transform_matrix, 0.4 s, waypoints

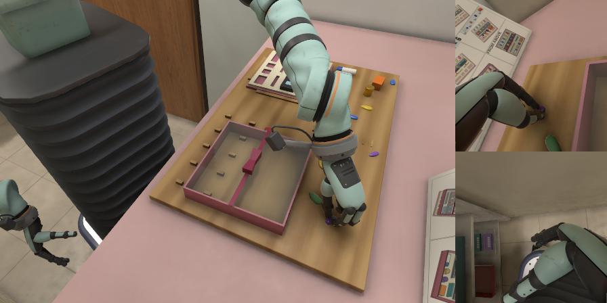R 136 -236 551, 67 57 -47, -5 -60 -80, 81, tips 13 -10 103, 18 89 104, 3 90 105. L 619 110 828, 0 0 -100, -94 34 0, 0, tips 13 -32 104, 13 -47 105, 5 -37 63. Base. Camera 661 -176 1255, -47 48 -74, 74 68 -2
right matrix: 0.739 -0.051 0.672 0.136 -0.561 -0.598 0.573 -0.236 0.372 -0.800 -0.470 0.551; gripper: 0.081; thumb: 0.013 -0.010 0.103; index: 0.018 0.089 0.104; middle: 0.003 0.090 0.105
left matrix: -0.340 -0.941 0.004 0.619 -0.941 0.340 -0.002 0.110 0.001 -0.005 -1.000 0.828; gripper: 0.000; thumb: 0.013 -0.032 0.104; index: 0.013 -0.047 0.105; middle: 0.005 -0.037 0.063
base: 0.000 0.000 0.000

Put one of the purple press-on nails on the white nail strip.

right matrix: 0.739 -0.051 0.671 0.136 -0.561 -0.598 0.572 -0.236 0.372 -0.800 -0.471 0.551
left matrix: -0.445 -0.895 0.001 0.614 -0.895 0.445 0.004 0.130 -0.004 0.001 -1.000 0.827; thumb: 0.013 -0.033 0.104; middle: 0.005 -0.036 0.063
